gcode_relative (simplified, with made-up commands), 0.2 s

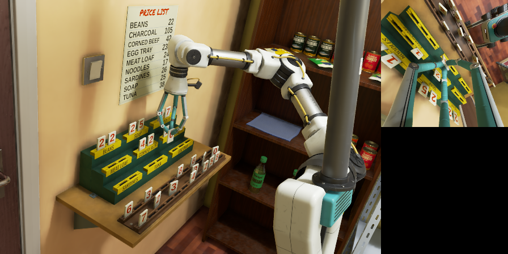R 632 -107 161, -3 1 -100, -58 81 2, 1, tips 0 -5 198, 9 5 199, -4 2 199. Base. Camera -80 733 711, 54 -72 -43, -74 -65 17

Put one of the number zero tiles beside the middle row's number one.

G91 G1 X27.1 Y-34.2 Z16.9 A-0.2 B0.2 C2.0 S4.9
